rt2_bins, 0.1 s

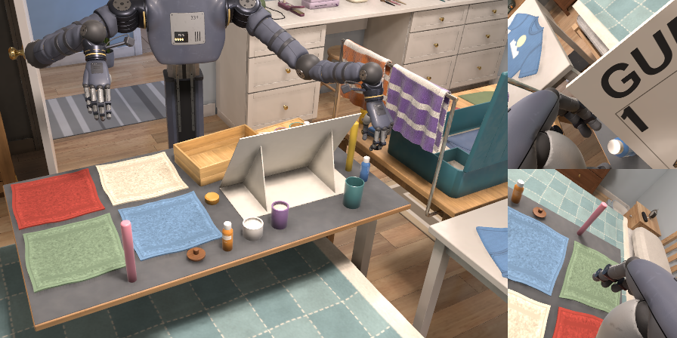R 540 -300 293, 0 0 -100, 100 0 0, 96, tips 15 -12 123, 21 106 124, 4 106 125, -13 107 122, -28 104 102. L 643 522 150, -19 -4 -98, -96 -21 19, 38, tips 15 -20 124, 24 -73 125, 7 -73 125, -10 -40 66, -21 -40 59. Base. Camera 2054 -226 1004, -82 21 -53, 23 97 3

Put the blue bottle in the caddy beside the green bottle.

0 128 128 128 128 128 128 0 128 128 128 128 128 128 128 128 128 128 128 128 128 128 128 128 128 125 128 128 128 154 128 128 128 128 128 128 128 128 128 128 128 128 128 128 128 128 128 128
